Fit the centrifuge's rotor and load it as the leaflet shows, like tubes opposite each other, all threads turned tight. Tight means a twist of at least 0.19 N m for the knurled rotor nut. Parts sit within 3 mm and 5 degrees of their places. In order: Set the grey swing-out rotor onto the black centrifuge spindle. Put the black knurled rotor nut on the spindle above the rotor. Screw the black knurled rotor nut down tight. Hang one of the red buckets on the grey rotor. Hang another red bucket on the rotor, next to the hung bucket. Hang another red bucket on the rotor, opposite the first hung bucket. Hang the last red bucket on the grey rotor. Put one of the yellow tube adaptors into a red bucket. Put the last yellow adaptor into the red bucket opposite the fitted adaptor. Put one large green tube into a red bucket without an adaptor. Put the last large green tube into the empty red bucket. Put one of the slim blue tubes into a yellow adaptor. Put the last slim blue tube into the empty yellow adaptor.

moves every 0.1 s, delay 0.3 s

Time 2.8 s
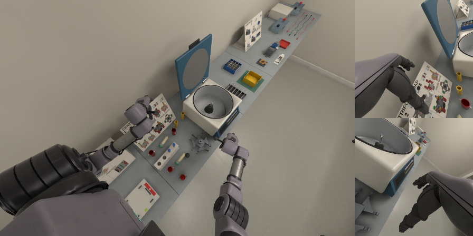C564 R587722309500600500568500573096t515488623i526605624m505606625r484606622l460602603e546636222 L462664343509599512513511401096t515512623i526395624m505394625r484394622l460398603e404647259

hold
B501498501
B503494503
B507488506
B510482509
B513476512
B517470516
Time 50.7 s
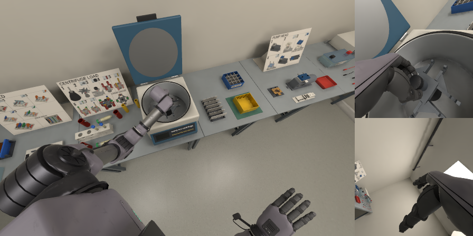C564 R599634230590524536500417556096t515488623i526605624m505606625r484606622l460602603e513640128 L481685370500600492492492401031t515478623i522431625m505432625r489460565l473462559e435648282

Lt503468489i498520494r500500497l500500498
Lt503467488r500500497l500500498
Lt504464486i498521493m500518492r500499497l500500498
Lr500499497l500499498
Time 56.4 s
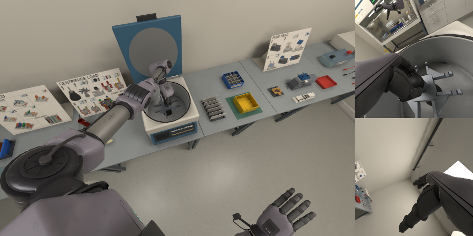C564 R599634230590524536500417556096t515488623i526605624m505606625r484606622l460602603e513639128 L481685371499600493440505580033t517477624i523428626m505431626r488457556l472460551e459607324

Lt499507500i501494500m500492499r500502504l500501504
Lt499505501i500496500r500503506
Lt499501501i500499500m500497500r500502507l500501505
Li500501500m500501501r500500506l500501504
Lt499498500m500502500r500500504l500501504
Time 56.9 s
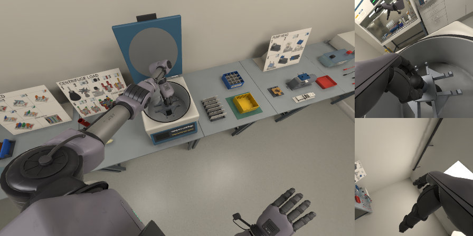C564 R599634230590524536500417556096t515488623i526605624m505606625r484606622l460602603e513639128 L481685371499600493440505580043t516482624i523424626m505425625r488459558l473461553e459607324

Li500501500
hold
Ll500500501
L499500501499496500500t500501500i500499500m500499500e492509495
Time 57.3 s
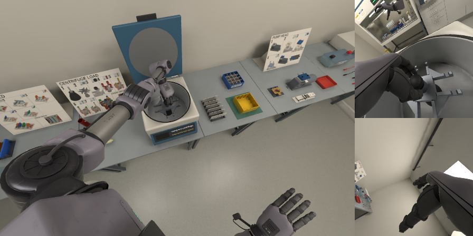C564 R599634230590524536500417556096t515488623i526605624m505606625r484606622l460602603e513639128 L481685371499600493440505580042t515482624i523424626m505425625r489460566l473462559e459607324

L499500500499488501500e475532487
L498500498500482502500
L498501496500480501500
L499500498500474501500
L500500500501467502500
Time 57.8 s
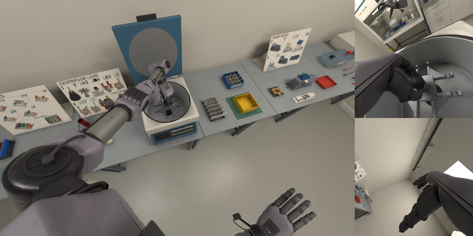C564 R599634230590524536500417556096t515488623i526605624m505606625r484606622l460602603e514639127 L481685371498600492431504573043t515482624i523424626m505424625r489460566l473462560e451618319

L500500499500471501500
L500500498500485500500
L501499501500496499500
hold
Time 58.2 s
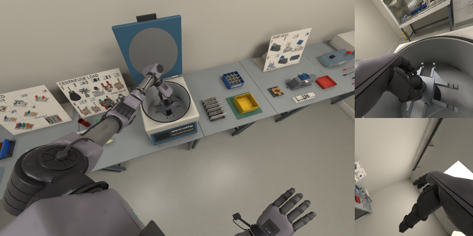C564 R599634230590524536500417556096t515488623i526605624m505606625r484606622l460602603e514639128 L480685370498600492408501539044t515483624i523423626m505424625r489460566l473462560e434629310

Lt500497500i500504500m500503500
Lt500495500i499506500m500505500
hold
Lt500496500i499506500m500505500
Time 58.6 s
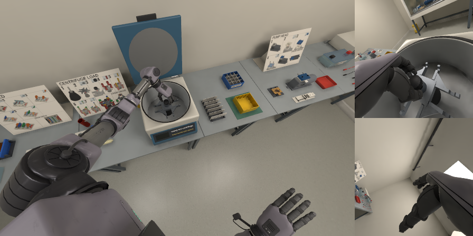C564 R599634230590524536500417556096t515488623i526605624m505606625r484606622l460602603e513639128 L481685370499600492405502532044t515483624i523423626m505424625r489460566l473462560e432629310

Lt500496500i499506500m500505500
Lt500496500i500501500m500499500
Lt501487497i499508498m500506498r500500499l500500499
Lt503472491i499515495m500514495r500500497l500500497
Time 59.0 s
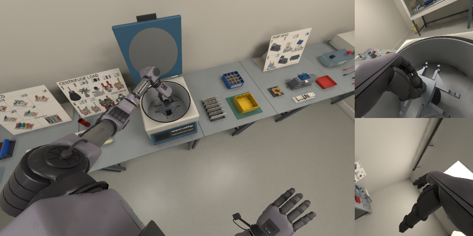C564 R599634230590524536500417556096t515488623i526605624m505606625r484606622l460602603e513639128 L481685370500600492405502532033t515478624i522430626m505429626r489460566l473462560e432629310

Lt503470490i499517495m500516494
Lt502474491i499515495m500514494r500500497l500500498
Lm500513495r500500497l500500498
Ll500500498
Lt503473491i499515496m500514495r500500497l500500498
hold
Lt503472491r500499497l500499498
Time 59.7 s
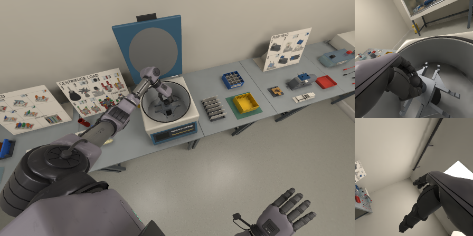C564 R599634230590524536500417556096t515488623i526605624m505606625r484606622l460602603e513639128 L481685370499600492405502532029t515475624i522432625m505430625r489460561l473462555e432629310

L500500500500505500500t503471490i499516495l500499498
L500500500500513499500t503470489i499517495m500515494l500499498
L500500501500519499500t503468488i499518495m500516494r500499499l500499498
L499500501500521499500t503464485i498520493m500517493
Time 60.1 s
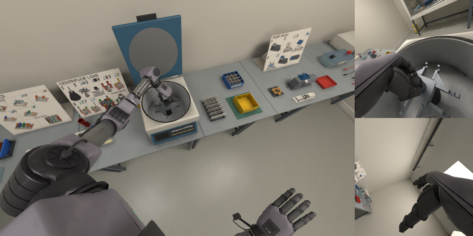C564 R599634230590524536500417556096t515488623i526605624m505606625r484606622l460602603e513639128 L481685370499600492406502533029t515475624i522432625m505430625r488459558l473462553e432629310

L499500500500519499500t501464485i498521493m500518493r500499499l500499499
L499500499500513500500r500499499
L500500499500509500500t499464485i498522493
L499500499499508500500
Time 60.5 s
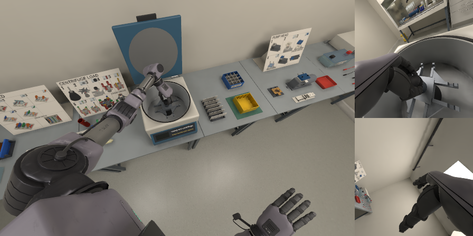C564 R599634230590524536500417556096t515488623i526605624m505606625r484606622l460602603e513640128 L481685370499600492419504559028t519474624i522431626m505431625r488458556l472460551e443623316

L499500500500497500500
hold
Lt498464485
hold
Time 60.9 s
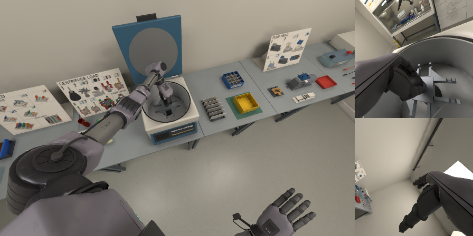C564 R600634230590524536500417556096t515488623i526605624m505606625r484606622l460602603e513639128 L481685370499600492423504564028t519475624i522431626m505431625r488457556l472460551e446622317

hold
L500500500t499481494i499511497m500509497
Lt501500500i500500501m500501500
Li500499500m500499500
Lt500501500
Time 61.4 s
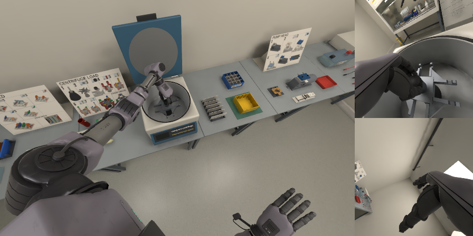C564 R599634230590524536500417556096t515488623i526605624m505606625r484606622l460602603e513639128 L481685370499600493421504562031t518476624i523430626m505430625r488457556l472460551e444623316

Li500500499
Lt499501500i500499500m500499500
Lt499505500i500496500m500495500r500500501
Lt498507500i501495500m500493500r500502505l500501504
Lt498505500i500497500m500496500r500501505
Lt498501500m500499500r500501505l500501504
Lm500502500r500501505l500501504
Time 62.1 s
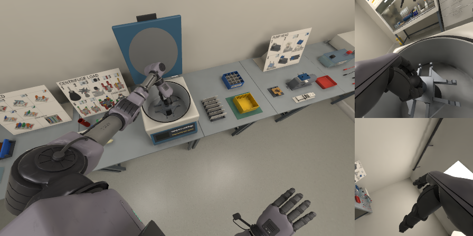C564 R599634230590524536500417556096t515488623i526605624m505606625r484606622l460602603e513639128 L480685370499600492422504562041t517481624i523425626m505424625r488458557l472460552e445623316

Lr500501505l500501504
Ll500501503
hold
hold
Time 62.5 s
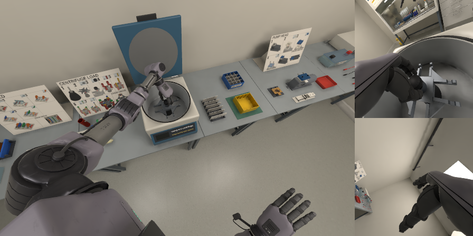C564 R599634230590524536500417556096t515488623i526605624m505606625r484606622l460602603e513639128 L481685370499600492422504562043t515482624i523424626m505424625r489460564l473462558e445623316

L500493500t500501501i500499500m500498500l500500501
L500486500i500498500
L498480501502496499500t500505500i500495500m500495500
L498478500503493498500
L496481498505489497500
